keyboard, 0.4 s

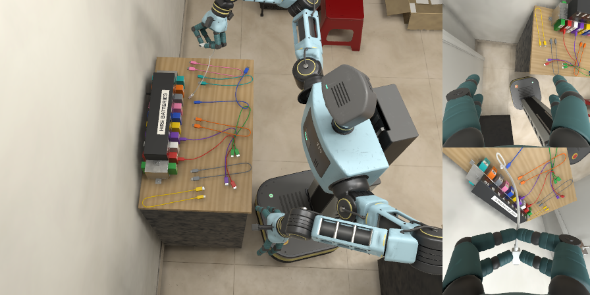R -69 1223 914, -38 84 -40, 75 2 -66, 0, tips 19 -5 109, 19 7 109, -19 12 108, -19 -12 108. L 118 1281 283, -33 93 14, -1 -15 99, 112, tips 19 66 131, 19 -66 131, -19 -66 131, -19 66 131. Base. Camera 2435, -1 92 40, 100 1 0

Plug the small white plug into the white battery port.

R> d57 r34 w14 i7 q10 j8
